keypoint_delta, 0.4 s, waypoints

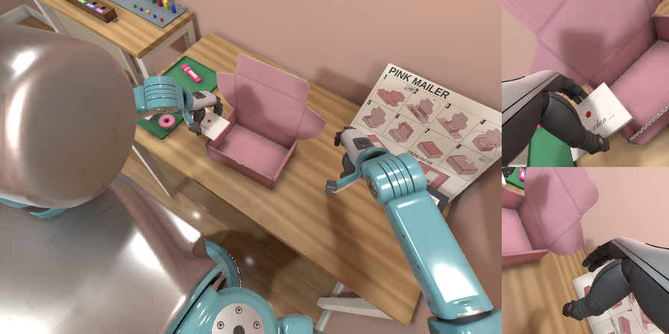R 232 534 296, 9 98 15, 0 -16 99, 71, tips 15 4 124, 21 89 125, 4 90 125. L -113 627 472, 0 100 0, -57 0 -82, 76, tips 15 -1 125, 21 -92 126, 4 -92 125. Base. Camera 1553, 2 89 45, 100 -2 0

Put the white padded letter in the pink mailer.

R500500500500501496500499504t500500500i500500500m500500500 L589511472512499510486499491t500490500i500507500m500503500 B500500500
